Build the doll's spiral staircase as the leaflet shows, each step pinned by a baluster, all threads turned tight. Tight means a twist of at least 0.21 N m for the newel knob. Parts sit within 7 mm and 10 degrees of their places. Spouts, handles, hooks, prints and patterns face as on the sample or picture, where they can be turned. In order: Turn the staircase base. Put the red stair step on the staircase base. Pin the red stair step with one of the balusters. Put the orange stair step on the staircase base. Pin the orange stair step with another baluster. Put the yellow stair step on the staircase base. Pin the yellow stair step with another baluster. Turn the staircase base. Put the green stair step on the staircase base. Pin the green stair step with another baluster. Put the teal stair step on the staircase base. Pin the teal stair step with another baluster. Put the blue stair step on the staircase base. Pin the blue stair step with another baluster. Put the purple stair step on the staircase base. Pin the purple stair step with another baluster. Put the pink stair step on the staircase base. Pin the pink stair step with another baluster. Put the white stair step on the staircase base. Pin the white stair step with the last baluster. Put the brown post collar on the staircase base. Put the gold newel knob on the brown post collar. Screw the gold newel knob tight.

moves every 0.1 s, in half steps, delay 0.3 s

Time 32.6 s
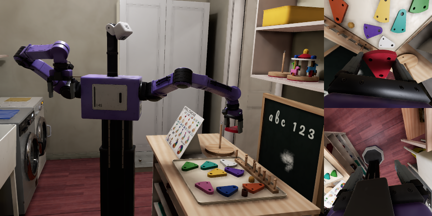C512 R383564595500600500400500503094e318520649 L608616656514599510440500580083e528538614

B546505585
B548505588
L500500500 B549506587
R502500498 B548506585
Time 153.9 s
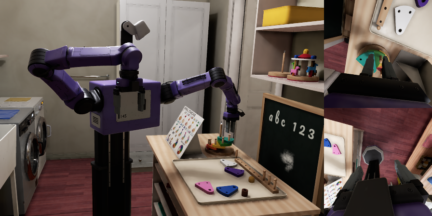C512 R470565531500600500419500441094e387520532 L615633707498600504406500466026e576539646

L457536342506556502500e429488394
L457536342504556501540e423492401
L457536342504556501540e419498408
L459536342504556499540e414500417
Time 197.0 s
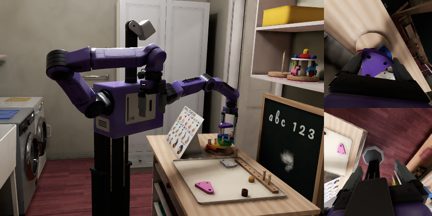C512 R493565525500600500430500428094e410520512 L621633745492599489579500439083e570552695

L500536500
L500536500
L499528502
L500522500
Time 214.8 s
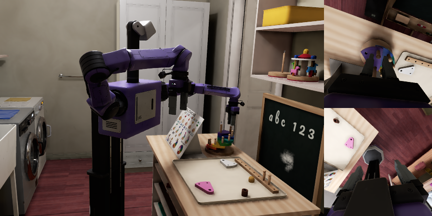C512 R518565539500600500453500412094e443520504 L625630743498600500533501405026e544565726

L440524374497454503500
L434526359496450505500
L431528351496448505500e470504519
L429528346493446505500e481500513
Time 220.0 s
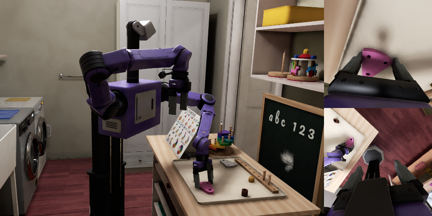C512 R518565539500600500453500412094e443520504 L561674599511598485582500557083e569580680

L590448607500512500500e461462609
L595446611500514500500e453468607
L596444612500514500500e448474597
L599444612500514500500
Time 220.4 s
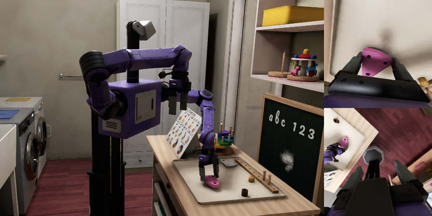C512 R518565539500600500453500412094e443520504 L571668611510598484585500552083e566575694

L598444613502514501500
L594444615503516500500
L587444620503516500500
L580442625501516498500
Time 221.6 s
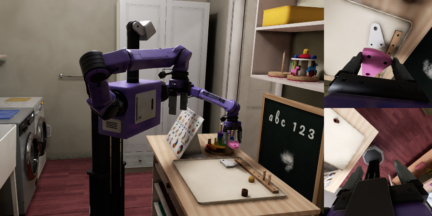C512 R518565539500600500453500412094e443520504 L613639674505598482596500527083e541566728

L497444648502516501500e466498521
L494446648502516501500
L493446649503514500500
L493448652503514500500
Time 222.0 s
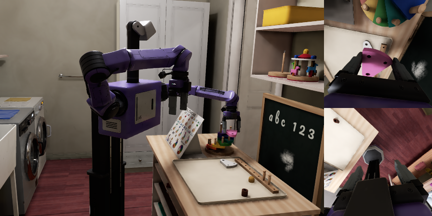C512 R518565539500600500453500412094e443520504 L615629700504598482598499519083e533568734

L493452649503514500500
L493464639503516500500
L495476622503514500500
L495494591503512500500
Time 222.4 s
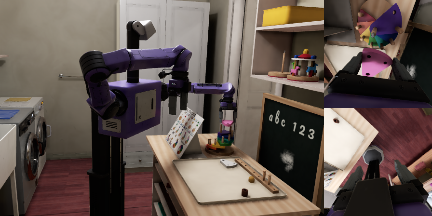C512 R518565539500600500453500412094e443519504 L614620726502598482600500510083e529567736

L497506561503508500500
L498510530
hold
hold
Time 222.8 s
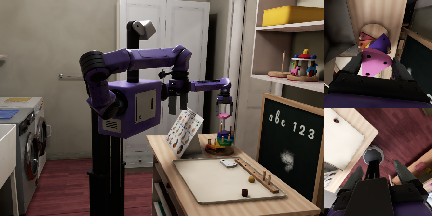C512 R518565539500600500453500412094e443519504 L613615748501598482600499501083e532566734

hold
hold
hold
hold
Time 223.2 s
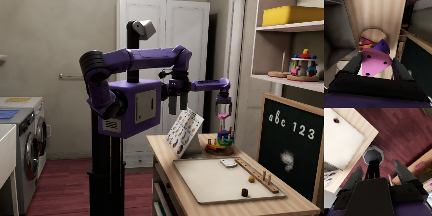C512 R518565539500600500453500412094e443519504 L613616752501599483600499499083e533566734

L501500498
hold
hold
L501498498
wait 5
L497516500500502500500
L496532502
L496540502
L496538502500502500500
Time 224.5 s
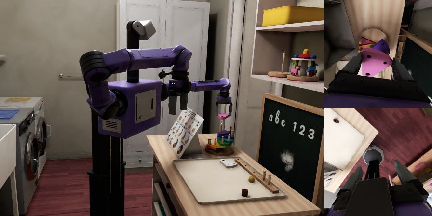C512 R518565539500600500453500412094e443519504 L613616751501599483600499499083e533566733

L497532500
L497528500
L500518500
hold
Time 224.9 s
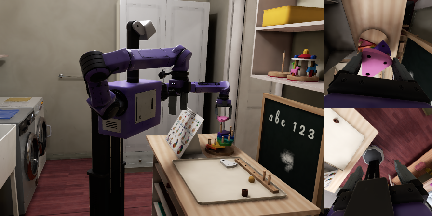C512 R518565539500600500453500412094e443519504 L613622752500599483600499498083e533567734

hold
hold
hold
hold
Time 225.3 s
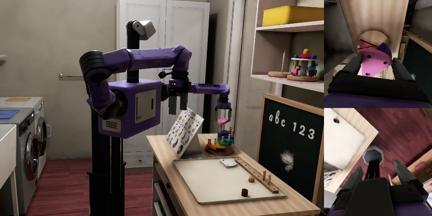C512 R518565539500600500453500412094e443519504 L612626752500599483600499498083e533567734

hold
L500500497
hold
L501504498
L500508500
L500510500
L500510500
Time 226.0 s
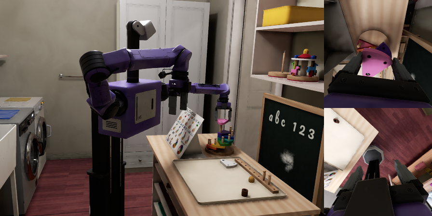C512 R518565539500600500453500412094e443519504 L612626751500599483600499498083e533567734

hold
hold
hold
hold
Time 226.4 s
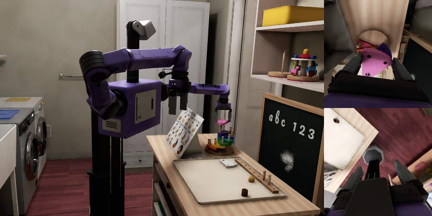C512 R518565539500600500453500412094e443519504 L613627752500598483600499498083e533567733

L500498500
L500490500502500501500
L500488500
hold
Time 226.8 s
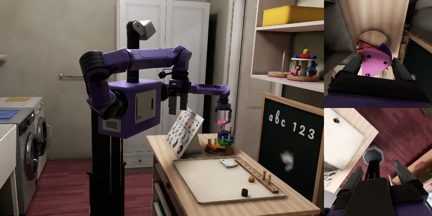C512 R518565539500600500453500412094e443519504 L613628752500599483600499497083e533567733

L500500500
L500506500
L500510500
L498510499
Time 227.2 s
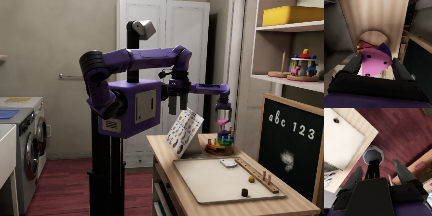C512 R518565539500600500453500412094e443519504 L613627752500599484600500498083e534567733

hold
hold
hold
hold
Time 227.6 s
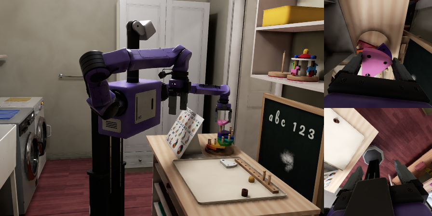C512 R518565539500600500453500412094e443519504 L613628752499599484600500497083e534567733

L500514500
L500528500501500498500
L500540500
L500544500503500500500
L500544500
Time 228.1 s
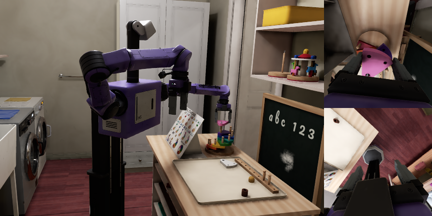C512 R518565539500600500453500412094e443519504 L613629752500599484600500498083e534567733

L500544500
L500536500
L500528500
hold
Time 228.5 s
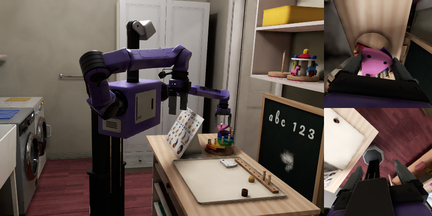C512 R518565539500600500453500412094e443519504 L613637752500599485600500498083e535567733

L500506500
L500502500
hold
hold
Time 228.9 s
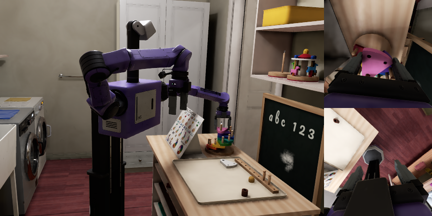C512 R518565539500600500453500412094e443519504 L613642752500599485600500498083e536568732

L500502500501500498512
hold
hold
hold
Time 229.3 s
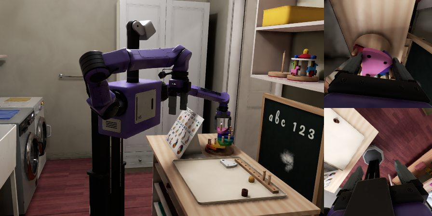C512 R518565539500600500453500412094e443519504 L613642752499599485600500497083e536568732

L500498500
L500484500
L500466500
L500440487502500501500
L499418470504500501500
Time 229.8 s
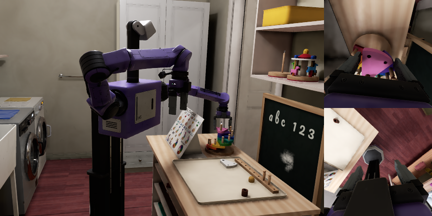C512 R518565539500600500453500412094e443519504 L613642752500599485600499497094e536568732

L497422436506502500500
L496444407506502500500
L494478381506502500500
L495504371504502501500
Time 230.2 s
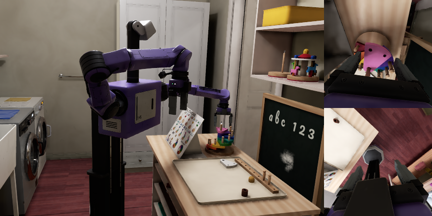C512 R518565539500600500453500412094e443519504 L613634750500599486600500497094e533567734

L499522370504502501500
L503530371504502501500
L512532370504502501500
L520532372504502501460
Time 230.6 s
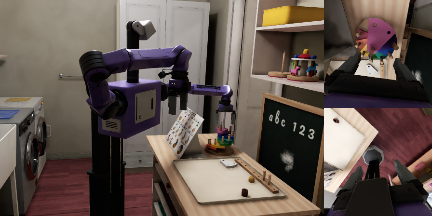C512 R518565539500600500453500412094e443519504 L612627732501600490600499496094e528568736

L532534374504500501460
L541534379503500500462
L551532383503502500500
L558532387504502498500e587496430
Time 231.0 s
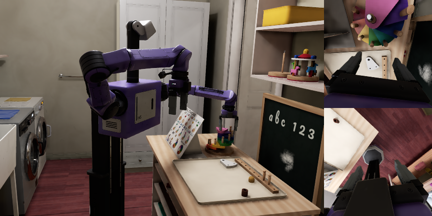C512 R518565539500600500453500412094e443519504 L614632710500600493600500495074e533567734

Re502504501 L566532390504502498500e587504417
L569536393504502498500e583510407
L569540398504502498500
L564546407
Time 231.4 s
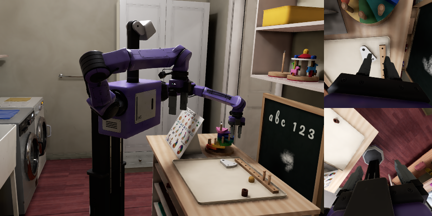C512 R518565539500600500453500412094e443520504 L622638690500600496600500495036e547565724

L550548430504500498500
L534544455
L517532480
hold
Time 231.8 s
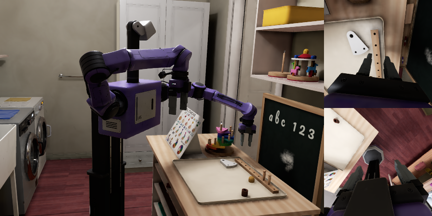C512 R518565539500600500453500412094e443520504 L634645672500600499600500494036e561567707

L503504500
hold
hold
hold
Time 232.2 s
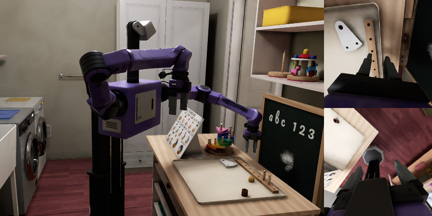C512 R518565539500600500453500412094e443520504 L638651666500600500600500494036e565570699

B500500493
B500500479
L498498499 B500500459
R495500496 L498498493 B500500444
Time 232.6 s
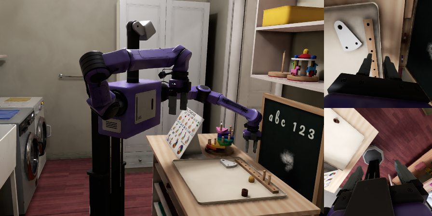C512 R518565539500600500453500412094e443520504 L638651666500600500600500494036e565570699

L499498492502502501500 B500500435
B500500435
R498500499 B500500442
B500500456
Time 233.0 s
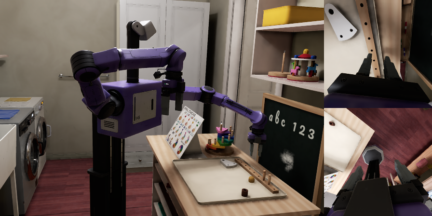C512 R510565534500600500444500417094e431520506 L641651648500600499599500484036e572570687

L500500504 B500500474
L502500505
R505500503 L501500507
R504500502
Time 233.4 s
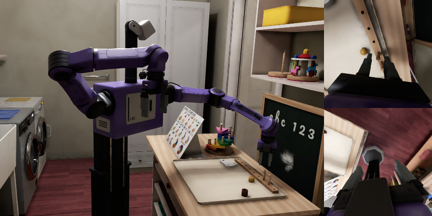C512 R493565525500600500431500427094e411520511 L642651615500600501594500467036e581570666

hold
hold
hold
hold
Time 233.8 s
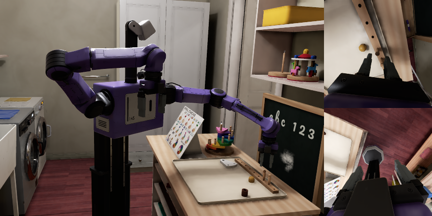C512 R492565525500600500430500428094e410520512 L642651613500600500594500466036e582570665

hold
hold
L499516502
L497530501
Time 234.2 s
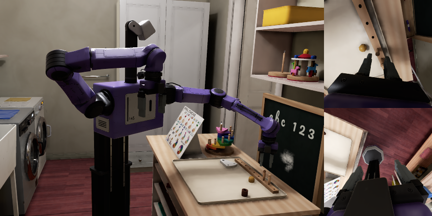C512 R492565525500600500430500428094e410520512 L642651613500600500594500466036e582570665

L497544503
L497546501
L499548502
L498548499
